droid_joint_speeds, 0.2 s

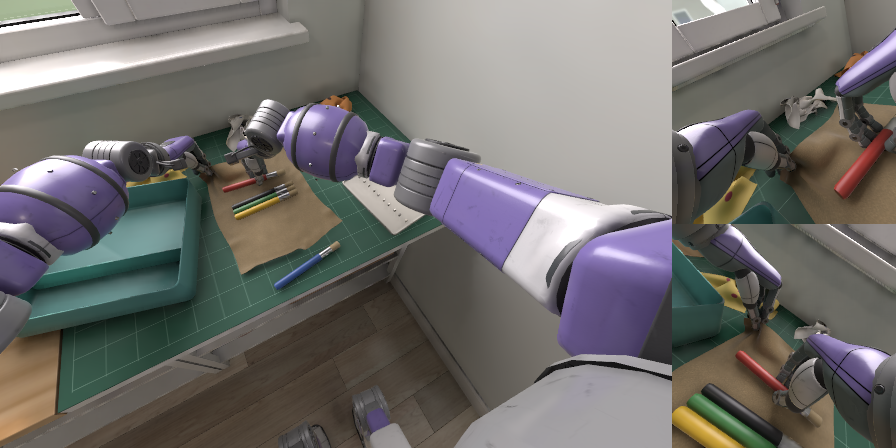R joints 83 16 -65 66 38 -56 37, 653 -25 25, -2 8 -100, 98 22 0, 10, tips 16 33 124, 21 59 125, 4 57 126, -12 54 121. L joints 89 22 -72 51 68 -29 11, 717 87 35, 14 -23 -96, -93 30 -21, 0, tips 20 -42 126, 22 -54 127, 6 -41 122, -13 -47 122. Torso joints 430. Base. Head -23 56. Camera 152 -28 499, 51 -22 -83, -40 -92 0

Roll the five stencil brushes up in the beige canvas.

[0.01, 0.09, 0.03, 0.22, 0.00, -0.14, 0.06, 1.00, 0.000, 0.000, 0.000, 0.000, 0.000, 0.000, 0.000, 0.000, 0.000, 0.000, 0.000, 0.000, 0.00, 0.00, 0.00, 0.00, 0.00, 0.00, 0.00, 1.00, 0.000, 0.000, 0.000, 0.000, 0.000, 0.000, 0.000, 0.000, 0.000, 0.000, 0.000, 0.000, 0.000, 0.000, 0.000, 0.00, 0.00, 0.00]
